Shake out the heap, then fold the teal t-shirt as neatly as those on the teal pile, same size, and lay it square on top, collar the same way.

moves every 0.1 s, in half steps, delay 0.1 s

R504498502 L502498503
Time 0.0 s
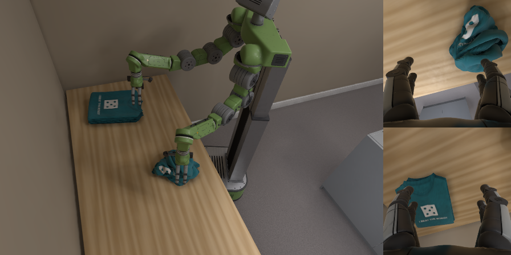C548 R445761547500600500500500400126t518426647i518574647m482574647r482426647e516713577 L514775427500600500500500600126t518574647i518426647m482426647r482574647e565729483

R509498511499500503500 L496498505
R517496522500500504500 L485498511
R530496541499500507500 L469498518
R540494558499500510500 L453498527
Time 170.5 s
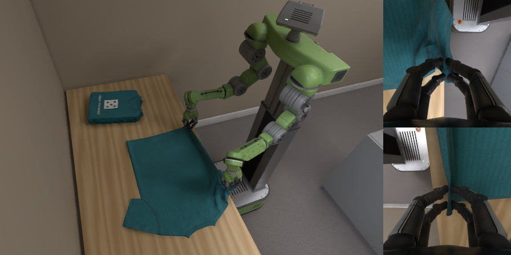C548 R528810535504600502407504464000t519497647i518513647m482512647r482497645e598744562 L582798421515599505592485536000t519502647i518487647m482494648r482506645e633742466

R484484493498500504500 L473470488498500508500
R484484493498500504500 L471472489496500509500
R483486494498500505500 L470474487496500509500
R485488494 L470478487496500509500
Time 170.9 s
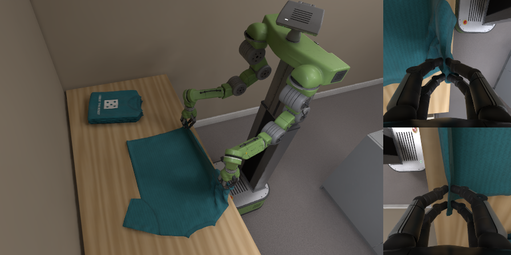C548 R525807533501600500407501464000t519497647i518513647m482512647r482497645e596743562 L576792419509600503593491536000t519502647i518487647m482494648r482506645e630740464

R485490494498500504500 L470484487496500509500
R485490494498500504500 L470488487496500509500
R485494494498500505500 L473492488496500509500
R487496493498500505500 L473494488496500509500
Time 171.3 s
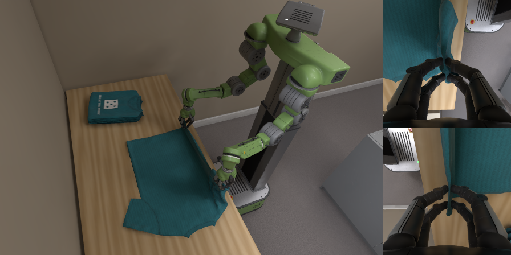C548 R521805532499600499407498464000t519497647i518513647m482512647r482497645e594743561 L569789416503600501593497536000t519502647i518487647m482494648r482506645e627739462

R488500495498500504500 L473500488498500508500
R488502495498500504500 L473508488498500508500
R488508495498500505500 L474516490497500506500
R489510497498500505500 L474522490497500506500
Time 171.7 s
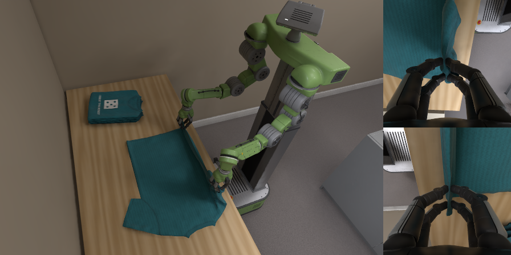C548 R518806531496600498407495464000t519497647i518513647m482512647r482497645e593743560 L563790413497600499593503536000t519502647i518486647m482494648r482506645e625740460

R489512497 L474528490497500506500
R489512497498500504500 L475530489497500506500
R489512497498500505500 L475532489498500508500
R492514498498500505500 L474532490498500508500
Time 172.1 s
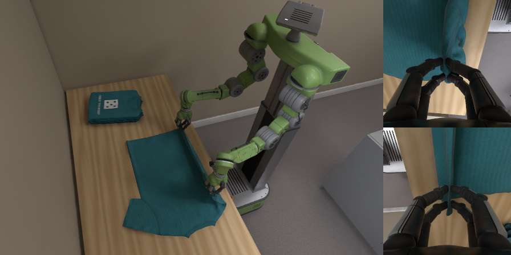C548 R516809530493600497407492464000t519497647i518513647m482512647r482497645e592745560 L557796410494600497593507536000t519502647i518486647m482494648r482506645e622743459

R490512494498500505500 L474530490497500506500
R488512495498500504500 L474526490497500506500
R486510496498500504500 L474526490497500506500
R489510497498500504500 L474524490495500507500
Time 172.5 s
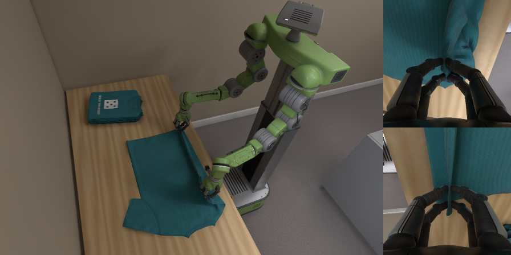C548 R513811529490599496407489464000t519497647i518513647m482512647r482497645e591746560 L551803408490599496593511536000t519502647i518486647m482494648r482506645e619745457

R491510496498500505500 L474524490496500509500
R491510496 L474524491498500508500
R489512497498500505500 L474524491497500506500
R488510495 L474524490497500506500
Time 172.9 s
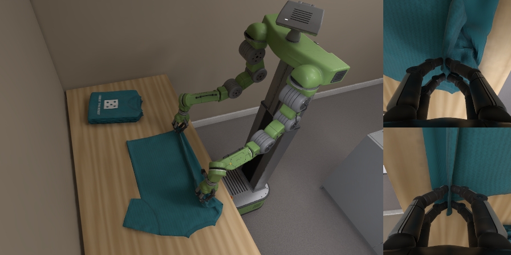C548 R510814527487599495408487464000t519497647i518513647m482512647r482497645e590747559 L545808406485599494592516536000t519502647i518486647m482494648r482506645e617747455

R489510497498500504500 L476522490497500506500
R492508498498500504500 L479520491497500506500
R493506499 L483516494
R495504498499500503500 L488510495498500504500
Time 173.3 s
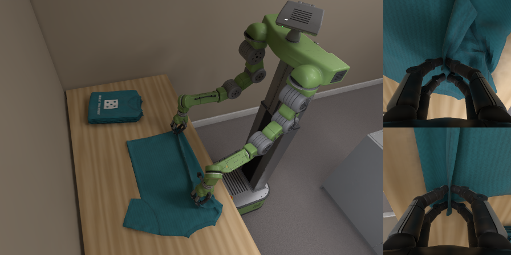C548 R508816527485599494408484464000t519497647i518513647m482512647r482497645e589748559 L539813404482598493591520535000t519502647i518486647m482494648r482506645e614748453

L495504498
hold
hold
hold
hold
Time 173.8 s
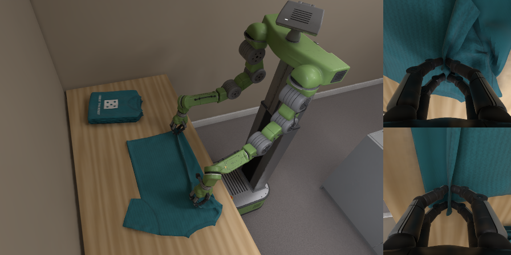C548 R507816526484599494408483464000t519497647i518513647m482512647r482497645e589748559 L538814403481598492591521535000t519502647i518486647m482494648r482506645e613748453

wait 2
L500498500501502502500
L497498499501506502500
L494498497500510500500
R500500500 L491498496500512500500
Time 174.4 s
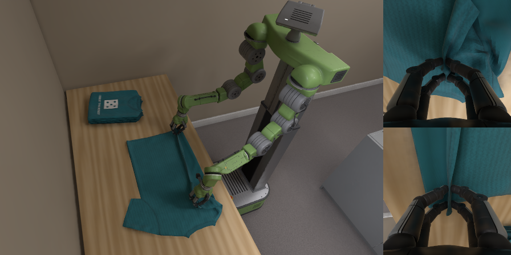C548 R507816526484599494408483464000t519497647i518513647m482512647r482497645e589748559 L537814403480598493592521533000t519502647i518486647m482494648r482506645e613748453

L488498495500516500500
R500500500 L486498496500518500500
R500498500 L486500496500518500500
R498498501 L486498496499518503500
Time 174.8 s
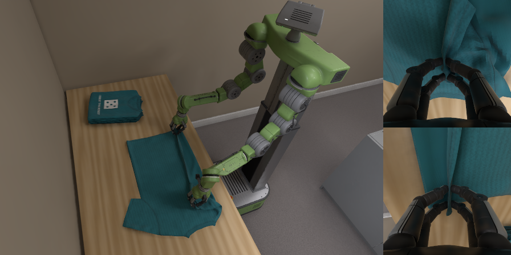C548 R507817526484599494408483464000t519497647i518513647m482512647r482497645e588748559 L534814402480598495595521522000t519502647i518486647m482494648r482506645e610747450

L489498497499518503500
R500500500 L489498497500518500500
L488498495500518500500
R500500500 L485498494500518500500
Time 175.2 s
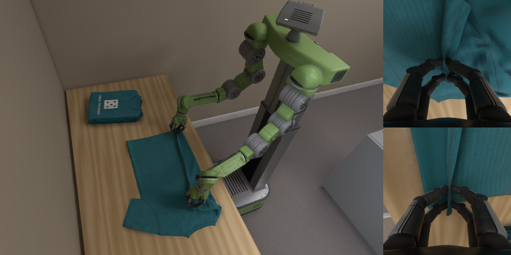C548 R506817526484599494408483464000t519497647i518513647m482512647r482497645e588748558 L532814401479598498597521510000t519502647i518486647m482494648r482506645e607746448

L486498496500516500500
R500500500 L489498497500514500500
R500498500 L495498498500512500500
L496496498500508500500
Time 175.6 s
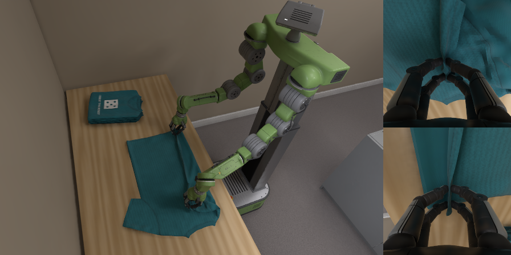C548 R506817526484599494408483464000t519497647i518513647m482512647r482497645e588748558 L529815400479598501598521499000t519502647i518487647m482494648r482506645e604745446

R501498502 L500498500500504500500
L500498500
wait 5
Ri500461476m500462476r500532478 Lt500474484i500538477m500539472
Rt500517489i500471484m500472484r500522487 Lt500484489i500529484m500528481r500477486
Rt500497497i500492495m500493495r500499498 Lt500504497i500508495m500504494r500498497
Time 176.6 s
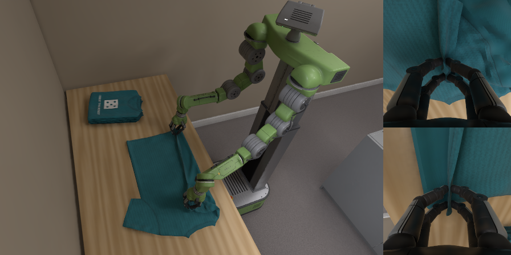C548 R506817526484599494408483464000t519497647i518513647m482512648r482497645e588748558 L528815400479598501598521496000t519502647i518487647m482494648r482506645e603744445

Rt500482499i500507499m500509499r500483501 Lt500518500i500493499m500486498r500514501
Rt500481500i500511500m500512499r500480502 Lt500520501i500489500m500484499r500518502
Rt500483501i500513501m500513500r500480502 Lt500517501i500487502m500484500r500518503
Rt500494501i500506501m500506501r500491501 Lt500506500i500494501m500492500r500508501
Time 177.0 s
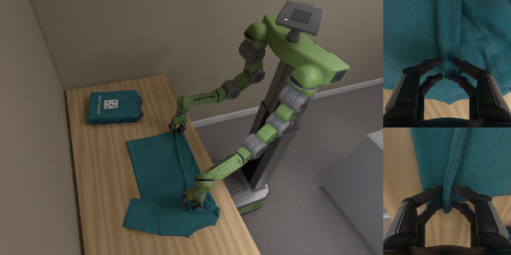C548 R506817526484599494408483464024t519479646i518519646m482520646r482482646e588748558 L528815400479598501598521496024t519521647i518481646m482481646r482519646e603744445

Rt500500501r500498500 Lm500498500r500502500
Rt500502500m500499500 Lt500498500r500499500
Rr500502500
hold
hold
